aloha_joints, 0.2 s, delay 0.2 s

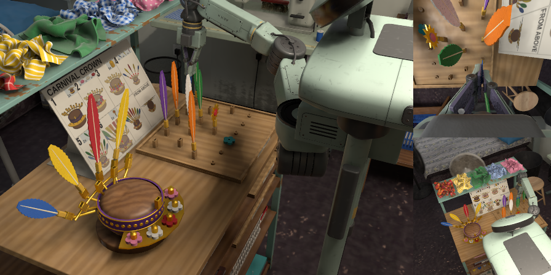R joints 72 102 -79 60 -79 104 82, 714 -391 180, 3 8 -100, 100 -1 3, 2. Torso joints 606. Base. Camera 54 896 874, 35 -76 -56, -91 -42 1
[1.248, 1.781, -1.379, 1.055, -1.386, 1.819, 1.438, 0.01, 0.606, 0.000, 0.000, 0.000]

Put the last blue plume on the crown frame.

[1.244, 1.795, -1.373, 1.042, -1.380, 1.832, 1.434, 0.00, 0.606, 0.000, 0.000, 0.000]
